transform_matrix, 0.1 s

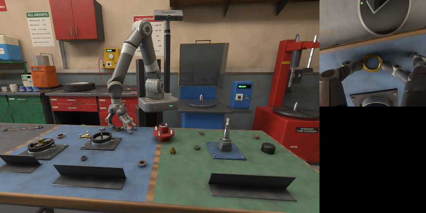R 190 -302 863, 0 0 -100, 64 77 0, 47, tips 0 -37 161, 30 108 169, 0 33 161, -30 108 169. Base. Camera 1141 -370 1261, -90 34 -26, 36 93 -1
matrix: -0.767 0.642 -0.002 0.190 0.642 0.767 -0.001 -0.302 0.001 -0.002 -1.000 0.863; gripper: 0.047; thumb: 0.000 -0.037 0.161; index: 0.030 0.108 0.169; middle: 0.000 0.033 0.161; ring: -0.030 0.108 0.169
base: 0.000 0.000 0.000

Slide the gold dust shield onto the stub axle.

matrix: -0.766 0.642 -0.001 0.190 0.642 0.766 0.001 -0.302 0.001 0.000 -1.000 0.868; gripper: 0.032; thumb: 0.000 -0.034 0.160; index: 0.030 0.104 0.172; middle: 0.000 0.027 0.159; ring: -0.030 0.104 0.172
